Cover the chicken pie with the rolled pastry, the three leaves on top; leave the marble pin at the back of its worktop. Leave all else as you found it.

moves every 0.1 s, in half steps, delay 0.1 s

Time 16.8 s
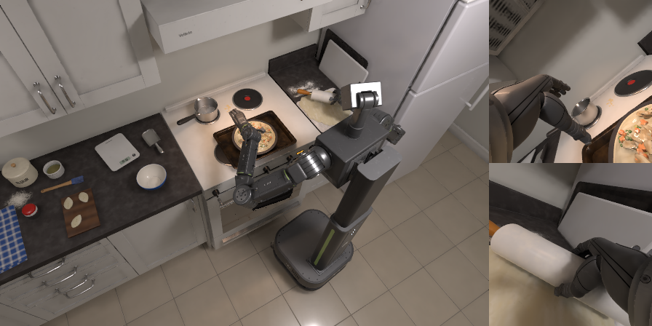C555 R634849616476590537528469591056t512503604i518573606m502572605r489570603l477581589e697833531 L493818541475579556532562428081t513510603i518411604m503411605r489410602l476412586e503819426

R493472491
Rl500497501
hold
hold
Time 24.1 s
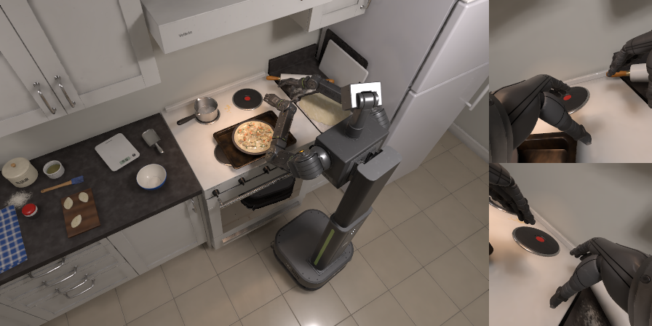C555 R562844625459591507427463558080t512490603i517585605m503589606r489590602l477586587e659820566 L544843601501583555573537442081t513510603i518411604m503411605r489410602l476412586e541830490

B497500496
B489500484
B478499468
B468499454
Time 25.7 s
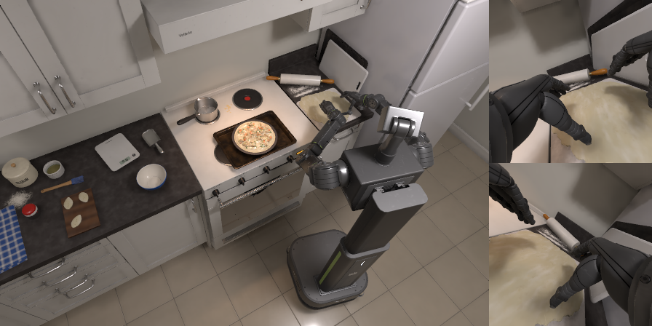C555 R649845600465591522455463581080t512490603i517585605m503589606r489590602l477586587e716820509 L624844585522584550545537419081t513510603i518411604m503411605r489410602l476412586e579830484

hold
hold
hold
hold
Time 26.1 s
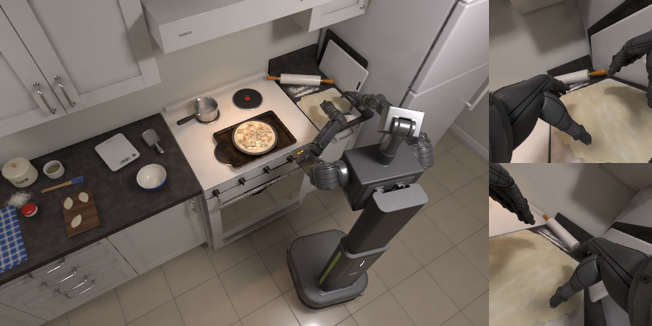C555 R650844599465591523455463581080t512490603i517585605m503589606r489590602l477586587e716820508 L624843584522583550545537419081t513510603i518411604m503411605r489410602l476412586e579830484

hold
hold
hold
hold
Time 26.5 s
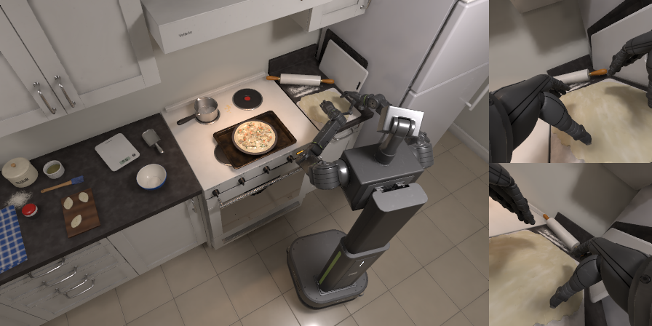C555 R650844599465591522455463581080t512490603i517585605m503589606r489590602l477586587e716820508 L624843584522583550545537419081t513510603i518411604m503411605r489410602l476412586e579830484

R500506498494500497500 L498506498494500497500
R500516498484500496500 L500516500487500492500e496486512
R502526498475500492500 L502528500478500487500e493476519
R505536497465500491500 L502538500470502484500e492470525
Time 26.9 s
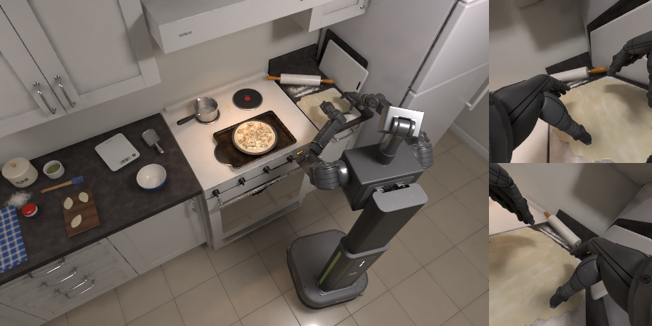C555 R650847599467593516455470584080t512490603i517585605m503589606r489590602l477586587e715819510 L625846584525586545546530416081t513510603i518411604m503411605r489410602l476412586e578829485

R506544497461500489500 L502544500464502481500e494466527
R506548497461498489500 L502550498464502481500e496466528
R505552497469498490500 L502554498472500484500e499472522
R503552496479500493500 L500554498481500489500e500478516
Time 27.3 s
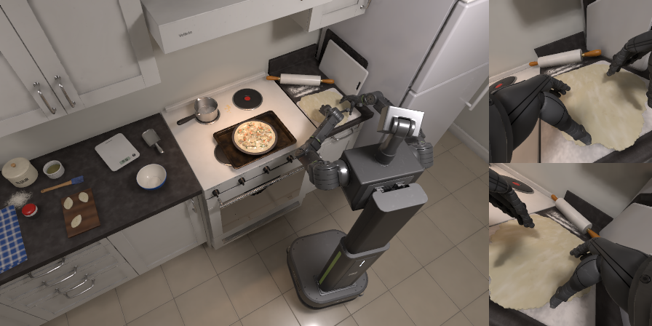C555 R652856599472596494453492588080t512490603i517585605m503589606r489590602l477586587e709817514 L626855584535590527547508412081t513510603i518411604m503410605r489410602l476412586e577824489

R501544496 L498544498e499486510
R501532494 L499532494e497490508
R504518484 L504516486e491492505
R512508475 L510506475e486494502
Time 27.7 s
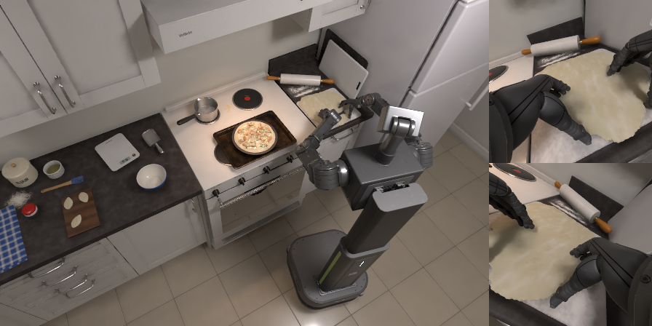C555 R652862598474596490453497588080t512490603i517585605m504589606r489590602l477586587e706817515 L626861584537590523547504412081t513510603i518411604m503410605r490410602l476412586e577822490

R517504464r500499500 L517502464e486502496
R520502456 L520502458e489512490
R523502453r500497500 L522500455e491516489
R525502451 L523500453r499503501
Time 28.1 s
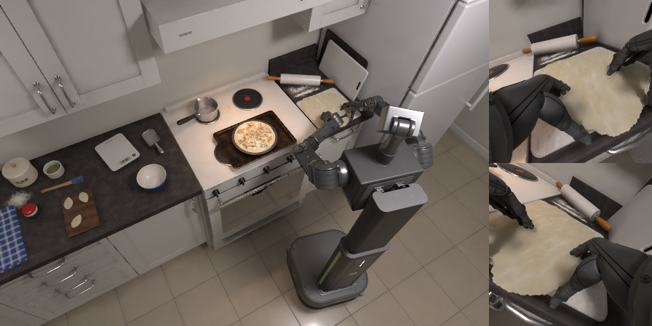C555 R656862592474596491453496588080t512490603i517585605m504591605r490591602l477586587e714820510 L629861577537590524547504412081t513510603i518411604m503410605r490408601l476412586e574823489

R525500451m499498500r500497501 L525500453
R523500451 L522500455r499503501
R523500451 L522500455r499503501
R523502453m499498500 L523500453
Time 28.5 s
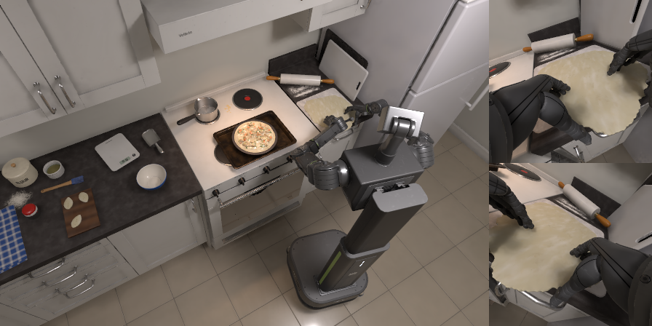C555 R659862585474596491453496588080t512490603i517585605m503590605r490591602l477586587e720820506 L633861571537590524547504412081t513510603i518411604m503410605r490409602l476412586e573826487

R523500453 L522500455r499503501
R521500454502500500500 L522498457502500500500
R515498466510500503500 L514498470509500505500r499503501
R509500479520500505500m500499501r499497501 L509498481517500508500
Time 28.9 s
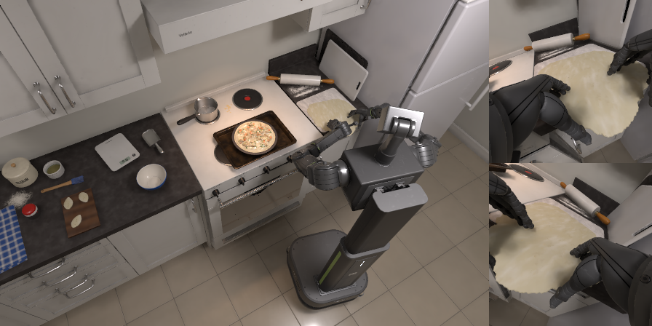C555 R663862577473596493453494588080t512490603i517586605m503589605r490590602l477586587e729820499 L637861563536590526547506412081t513510603i518411604m503410605r489410602l476412586e573830484

R503506490529500508500r499498501 L503504490526500514500
R499512494537502511500m501501500r500501500 L501512496534500517500r501500500
R499516496543502512500 L498516498538500519500r501498499
R497518495545502512500 L498518498539500522500
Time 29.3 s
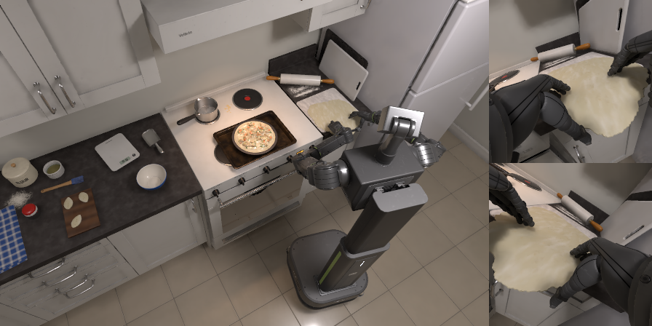C555 R664864577468594512455474585080t513490603i517586605m503589605r489589603l477587586e733823492 L637863563527587542546526415081t513510603i518411604m503410605r489411603l476412586e573832481

R496518497545504512500 L498520500539500522500
R496520497544504514500 L498520500539500522500
R496520499544504514500 L496520501539500522500
R496520501544506514500 L496520501540500520500
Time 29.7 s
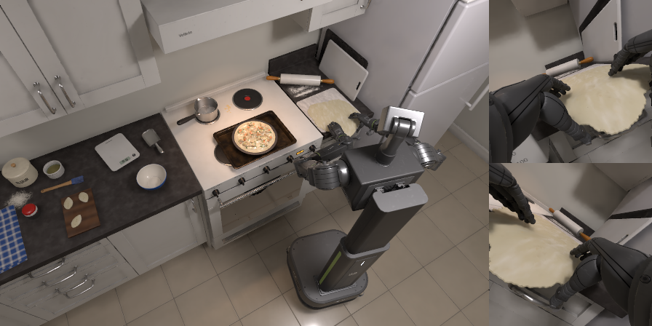C555 R663867578462585537460449576080t513490603i517586605m504590605r490590602l476587586e732830484 L637866564516578561541551424081t513510603i518411604m503410605r490410602l476412586e575835478

R494520503542506514500 L495520505540500520500
R493520505542506514500 L493520505539500522500
R493518505540506516500 L495518505539500522500
R493516505538506515500 L495516505536502519500
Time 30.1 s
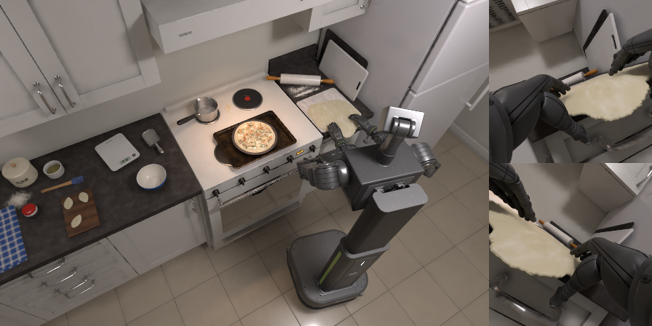C555 R662870580456569558467428561080t513490603i517586605m504590605r490590602l476587586e726837480 L636869566508563578533572439081t513510603i518411604m503410605r490410602l476412586e580837477

R495514503531504512500 L495512505530502514500
R496510501523502509500 L495508503523500511500
R496504499513502506500 L496504501
L498502500506500503500
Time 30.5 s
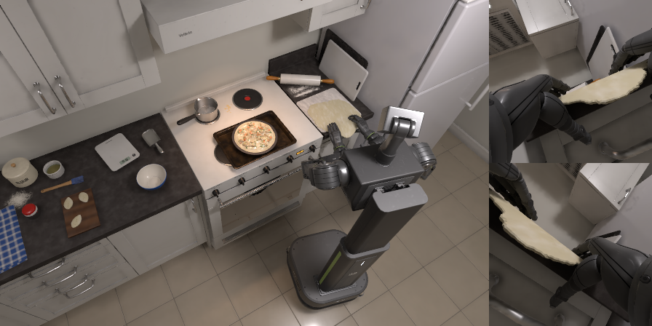C555 R662872581454557568473418550080t513490603i517586605m504590605r490590602l476587586e722839480 L635871567504551586527582450081t513510603i518411604m503410605r490410602l476412586e584837477

hold
L498498498
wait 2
R498494498504500501500t500506501i500496500m500495500r500495500l500496502 L499496496504500503500t500496501i500505501m500505500r500506500l500503502
R501492496508500503500i500496500 L501496494508500503500e509506493
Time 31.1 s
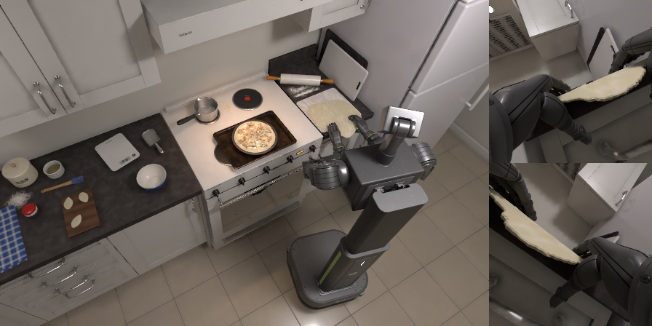C555 R661872581454556569474417550080t513490603i517587605m504589605r490590602l476587586e721840480 L635871567504550586526583451081t513510603i518411604m503411605r490410602l476412586e585837477

R501490494i500497500m500495500l500496502 L501494494t500496501i500505501m500505500r500506500l500503502e508508489
R501490494t500503501m500495500r500496500l500495502 L501492494t500493500i500505500m500505500r500506500l500504502e506508489
R501490494m500495500r500496500l500495502 L501492494t500494500i500505500m500505500r500506500l500504502
R501492494t500499500i500504498m500495500r500496500l500494502 L499490494t500495500i500504500m500505500r500506500
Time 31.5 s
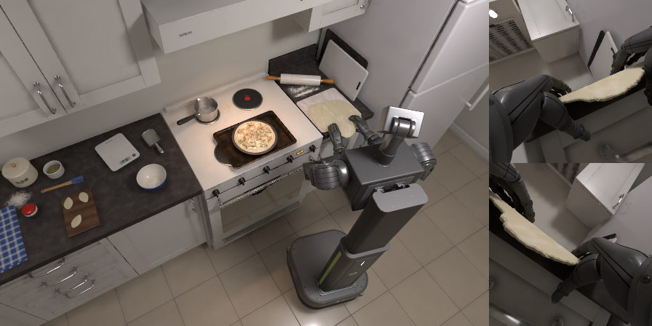C555 R662870581453553570475415547073t513496604i517579607m504583605r490583603l477578591e721840479 L635870567503548588525585453072t513503605i518419606m503417605r490419602l476417588e585838475

R501492494t500495499i501508498m500495500r500496500l499495501 L499492494t500495500i500504500m500505500r500506500l500502501
R501492492m500495500r500496500l499496500 L501490494t500494500i500504500m500505500r500506500l500503501
R501490492m500495500r500496500l499499499 L501490494i500504500m500505500r500506500l500504501
R501490492m500495500r500496500l499501499 L501490492t500495500i500504500m500505500r500506500l500503501
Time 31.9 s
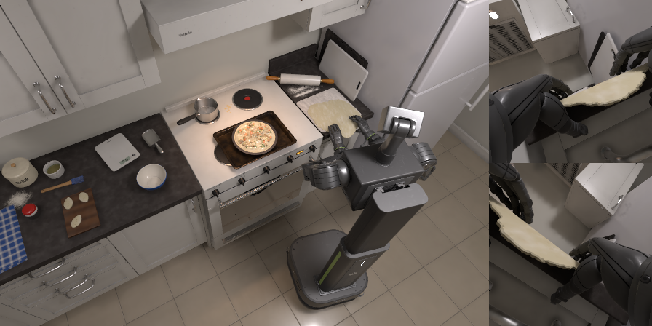C555 R662869580453553570475415547077t513492604i518586605m504576605r490578602l478569593e722840478 L636869566503548588525585453060t513497604i518424605m503424605r490426602l477421590e584838475

R501490494m500495500r500496500l499503498 L499492492t500495500i500504500m500505500r500505500l500505501
R501490494m500495500r500496500l499503498 L499492494t500495500i500504500m500505500r500505500l500509501
R501490494m500495500r500496500l499504498 L499492494t500495500i500505500m500505500r500505500
R501490494m500495500r500496500l499507498 L501490494t500496500i500505500m500505500r500505500l500506500
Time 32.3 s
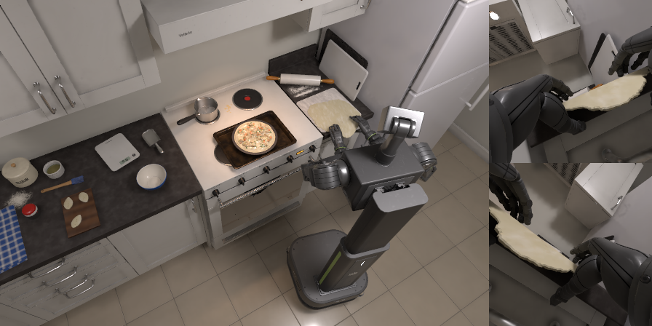C555 R663868579453553570475415547075t513491604i518587605m504570605r490573602l478568593e723840477 L636868565503548588525585453050t513491604i518429605m503430605r490432602l477429591e583838475

R501492494m500495500r500495500 L501490494t500496500i500505500m500505500r500505500l500506500
R501490494m500495500r500495500 L501490494t500496500i500505500m500505500r500505500l500506500
R501490494m500495500r500495500 L501492494t500496500i500505500m500505500r500505500l500506500
R501490494m500495500r500495500 L501492492t500496500i500505500m500505500r500505500l500506500
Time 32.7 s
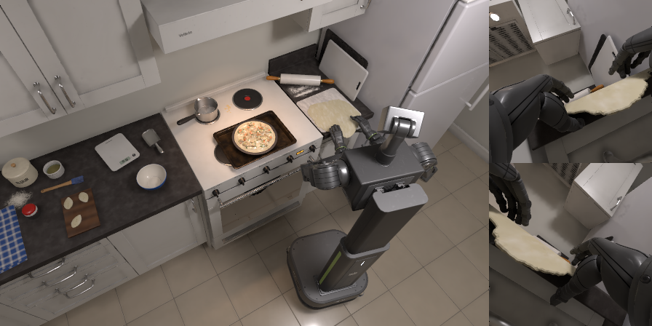C555 R663867579453553570475415547072t513491604i518587605m504564605r490568602l477572593e724839476 L636866565503548588525585453039t513487604i517435605m504436605r490437602l477436591e583838475

R501490494m500495500r500495500 L501492492t500496500i500505500m500505500r500505500l500506500
R501490492m500495500r500495500 L501490494t500496500i500505500m500505500r500505500l500505500
R501490492m500495500r500494500 L501490494t500496500i500506500m500505500r500505500l500505500
R501492492m500495500r500494500 L501490494t500496500i500506500m500505500r500505500l500505500
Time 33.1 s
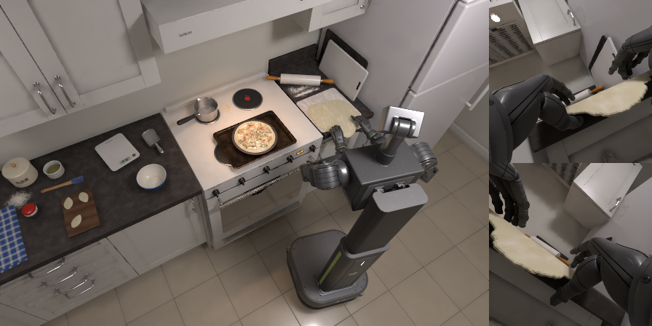C555 R663865578453553570475415547069t513491604i518587605m504558605r490562602l477572593e725839475 L637865564503548588525585453028t513482604i517441605m504442605r490443602l477443591e582839474

R501492494m500495500r500494500 L501492494t500496500i500506500m500505500r500505500l500505500
R501490494m500495500r500494500 L499492494t500495500i500506500m500505500r500505500l500505500
R501490494m500495500r500494500 L501492494t500495500i500506500m500505500r500505500l500505500
R501490494m500495500r500494500l500503499 L501490492t500495500i500506500m500505500r500505500l500505500
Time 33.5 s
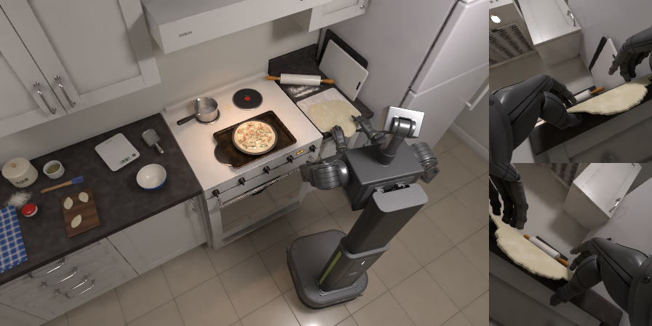C555 R664864577453553570475415547066t513491604i518587605m504552605r490554603l477572592e726839474 L637864563503548588525585453017t513477605i517448606m504448605r490448602l476449591e581839474

R501490494m500495500r500494500 L501490492t500495500i500506500m500505500r500506500l500505500
R501490494m500495500r500494500 L501490494t500495500i500506500m500505500r500506500l500505500
R501490492m500495500r500494499 L501490494t500495500i500506499m500505500r500506499l501505500
Rm500495500r500494499 L501492494t500494500i500507499m500505500r500507499l501505500e501506494
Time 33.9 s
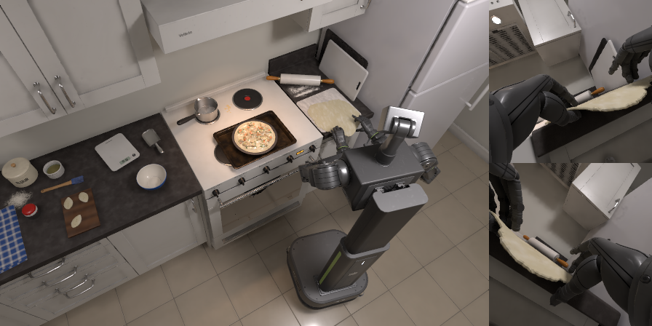C555 R664863577453553570475415547063t513491604i518587605m504547605r490548603l477573592e726839474 L637863562503548588525585453007t513473605i517454606m504453605r489453603l476455592e581839474

R501492494t500506502i500498501m500500499r500513500 L499492494t500494499i500506498m500506499r500506499l500504500e501508490
Rt500512502i499495501m500500499r500516500 Lt500492499m500506499r500506500e504510488
Rt500506500i500496500m500498500r500496500l500497500 Lt500494499i500501500m500502499
R498494498i500497500r500494500l500497500 L499494496500500500500t500489497i499504499m500502498
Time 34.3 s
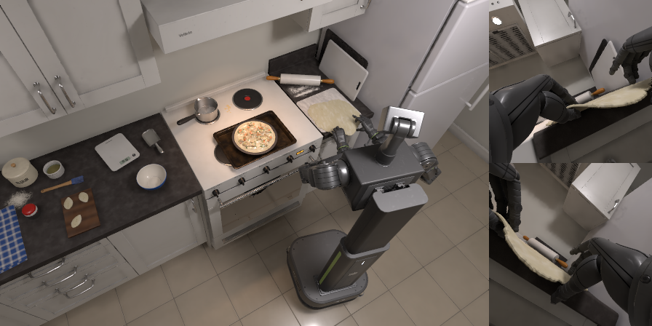C555 R664862576453553570475415547052t513499606i518583606m504544604r490557602l477574592e727839473 L637861562503548588525585453002t513472606i518458605m503457606r489459603l476460592e581840472

R498480498498498500500t500500499i500497500r500494499l500498499 L498482498498500500500t501484495i499507498m500504498
R496464499496498497500t500503500i500496500r500495499l500501499 L498466500496500497500t501483494i499509497m500505498
R496452501494500497500t500505500i500496500r500495500l499502498 L495452503494500497500
R494444503495500495500t500505500i500497500m500496500 L493444505492500497500
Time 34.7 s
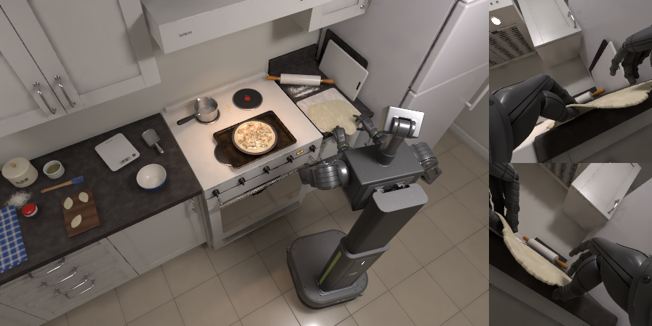C555 R664858576453554569474416548047t513501605i518579606m504541605r490547602l477568593e728838472 L637858562503549587526584452000t512469605i518458605m503457606r489462603l476460592e579840472

R493438507493500495500t500505500i500497500r500495500l500507498 L493438507493500495500
R490432513493500495500t500506500i500496500r500495500 L490432513493500495500m501505497
R487428518491500495500t500506500r500495500 L487430518493500495500t502485495
R485428522491500495500t500506500i500496500 L485428522491500495500e486478524
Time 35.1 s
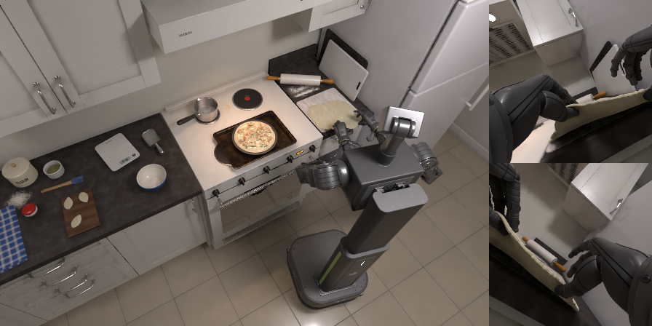C555 R663848578455559567472419552037t513507605i518575606m504538605r489540603l477575591e727838474 L636848564504553584528581448000t512468605i518458605m503457606r489462603l476460592e576839474

R485434522490500497500t500508500i500496500 L485434520491500495500e488478525
R487444518492500497500t500508500i500496500 L488442516493500495500e491480523
R490462511t500508500i500496500 L493462509
Rt500507500i500496500 L495478503
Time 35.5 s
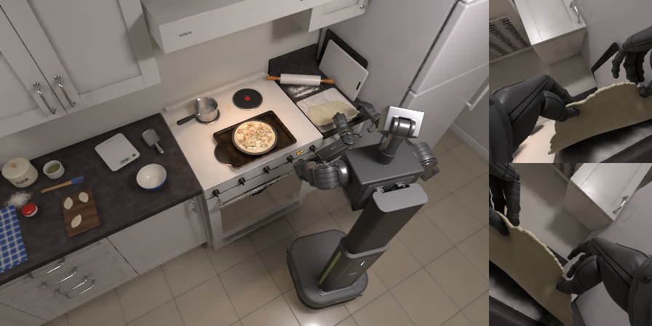C555 R661838582456564563470423556027t513515605i518570606m504538605r490538602l477576591e725838478 L634838568506558581530577443000t512468605i518458605m503457606r489462603l476460592e574835478

Rt500507500i500496500
Rt500507500i500495500
Rt500506500i500495500
Rt500506500i500494500
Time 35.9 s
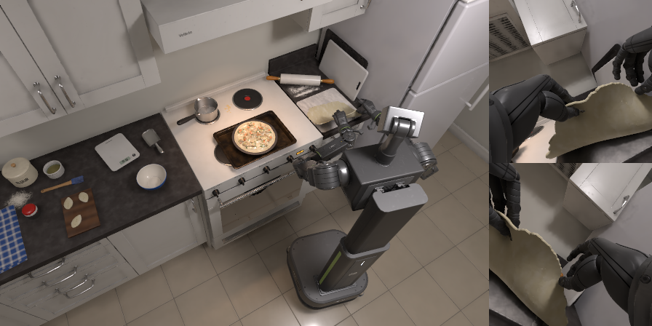C555 R661837583456564563470423557018t513521605i518566606m504538605r490538602l477576591e725838479 L634836568506558581530577443000t512468605i518458605m503457606r489462603l476460592e574835478

Rt500506500i500494500
Rt500506500i500494500
Rt500506500i500494500
Rt500506500i500494500
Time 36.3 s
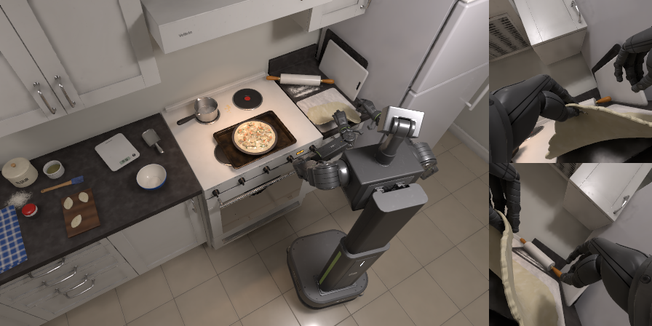C555 R661837583456564563470423557007t513528605i518559606m504538605r490538602l477576591e725838479 L634836568506558581530577443000t512468605i518458605m503457606r489462603l476460592e574835478

Rt500506500i500493500
Rt500506500i500493500m500504500r500504500
Ri500493499
Rt499502499i500493499m500504499r500505500l499497501
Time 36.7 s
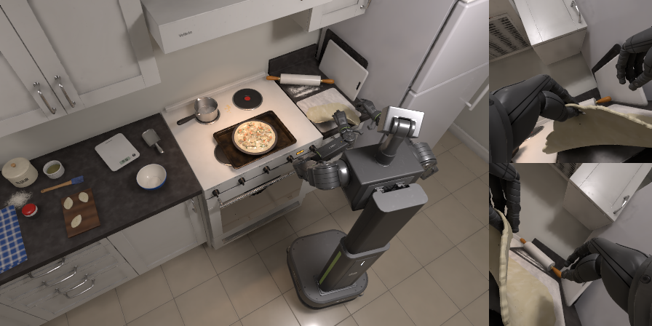C555 R661837583456564563470423557000t513534605i518550606m504540606r490539602l477576591e725838479 L634836568506558581530577443000t512468605i518458605m503457606r489462603l476460592e574835478

Rt499495499i500501500m500507500r500509500l499480501
Rt500491500i500508500m500513500r500512501l501482500
Rt500483500i500510500m500516501r500514500l501493499
Rt501486500i500512500m500518500r500514500l501507499
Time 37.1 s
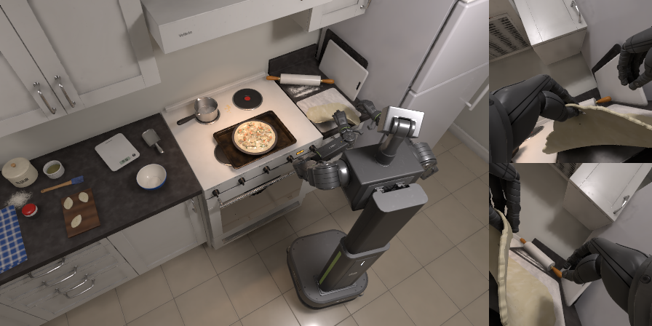C555 R661837583456564563470423557008t513530605i518551605m504550605r490550603l477558592e725838479 L634836568506558581530577443000t512468605i518458605m503457606r489462603l476460592e574835478

Rt500480500i500515501m500517500r500515500l500515500
Rt500480499i500520500m500518499r500518500l500517498
Rt500481500i500522500m500514501r500522500l500516496
Rt500481499i500519499m500517500r500522499l500512495
